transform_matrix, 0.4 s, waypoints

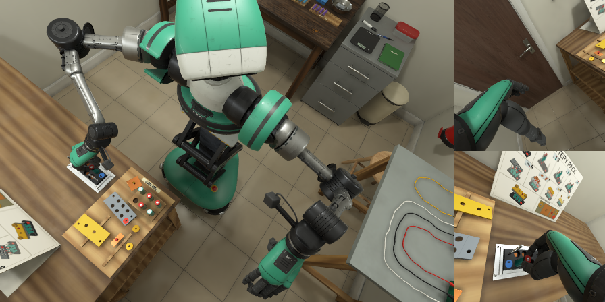R 464 -215 928, 0 -2 -100, 87 -50 1, 3, tips 17 35 124, 16 61 125, 7 45 63, -10 43 56, -22 41 51. L 385 412 1174, 0 0 -100, -100 0 0, 96, tips 15 12 123, 21 -106 124, 4 -106 125, -13 -107 122, -28 -104 102. Base. Camera 469 256 1798, -39 -13 -91, -59 80 14
right matrix: 0.497 0.868 0.000 0.464 0.868 -0.497 -0.021 -0.215 -0.018 0.011 -1.000 0.928; gripper: 0.003; thumb: 0.017 0.035 0.124; index: 0.016 0.061 0.125; middle: 0.007 0.045 0.063; ring: -0.010 0.043 0.056; little: -0.022 0.041 0.051
left matrix: -0.001 -1.000 0.000 0.385 -1.000 0.001 -0.001 0.412 0.001 0.000 -1.000 1.174; gripper: 0.096; thumb: 0.015 0.012 0.123; index: 0.021 -0.106 0.124; middle: 0.004 -0.106 0.125; ring: -0.013 -0.107 0.122; little: -0.028 -0.104 0.102
base: 0.000 0.000 0.000

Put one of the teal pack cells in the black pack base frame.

right matrix: 0.496 0.868 0.002 0.464 0.868 -0.496 -0.020 -0.215 -0.017 0.012 -1.000 0.926; gripper: 0.000; thumb: 0.018 0.050 0.119; index: 0.018 0.046 0.120; ring: -0.009 0.041 0.057; little: -0.021 0.041 0.051
left matrix: -0.001 -1.000 0.000 0.385 -1.000 0.001 -0.001 0.411 0.001 0.000 -1.000 1.175
base: 0.000 0.000 0.001
